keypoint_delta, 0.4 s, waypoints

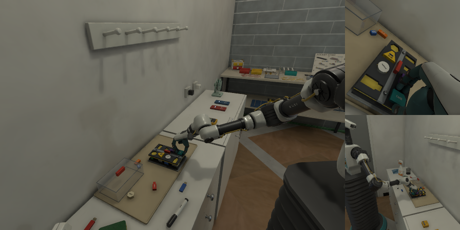R 25 600 761, -3 100 0, -88 -3 47, 28, tips 14 24 124, 23 67 126, 7 68 125, -10 43 56, -22 42 51. Base. Camera 1487, -1 45 89, 100 3 0

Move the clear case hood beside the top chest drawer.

R500474501503501498495501502t500500500i501502500m500500500r500497505l500498504 B500500500
